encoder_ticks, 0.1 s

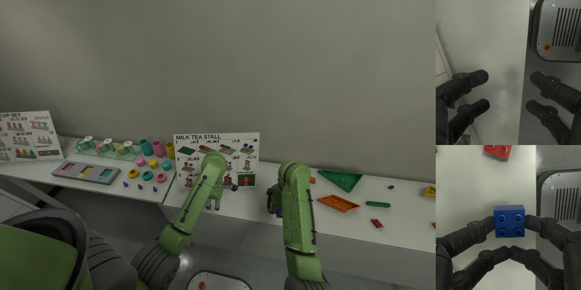R joints -4 -34 82 66 118 151 -56, 430 -174 73, 0 1 -100, -100 4 0, 26, tips 18 -19 147, 18 23 147, -18 6 142, -18 -5 142. L joints -19 -36 87 64 64 -152 84, 409 83 86, 0 0 -100, -100 -2 0, 43, tips 19 30 146, 18 -30 146, -18 -29 146, -18 29 146. Torso joints 732. Base. Camera 113 15 723, 71 13 -70, 18 -98 0
2007,1661,2978,2804,3390,3763,1407,26,18,-19,147,18,23,147,-18,6,142,-18,-5,142,1829,1640,3033,2775,2775,314,3009,43,19,30,146,18,-30,146,-18,-29,146,-18,29,146,732,0,0,2048

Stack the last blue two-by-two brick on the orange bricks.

2007,1661,2979,2804,3389,3764,1407,10,19,-1,140,18,-4,137,-18,-3,137,-18,4,137,1829,1639,3034,2775,2775,314,3009,43,19,30,146,18,-30,147,-18,-29,146,-18,28,146,732,0,0,2048
